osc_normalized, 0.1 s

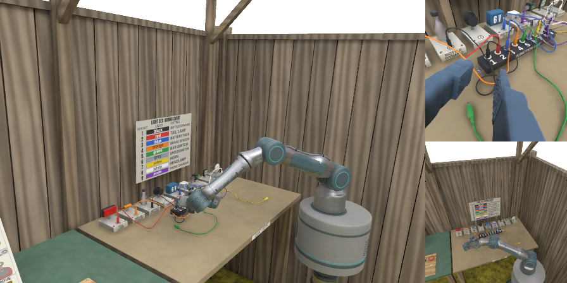R 618 408 952, 63 -62 -47, -76 -62 -20, 34. Base. Camera -178 1619 1619, 47 -85 -23, -87 -49 5

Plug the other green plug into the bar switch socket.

[-0.012, 0.054, -0.049, -0.084, 0.022, 0.090, 0.25, 0.000, 0.000, 0.000]
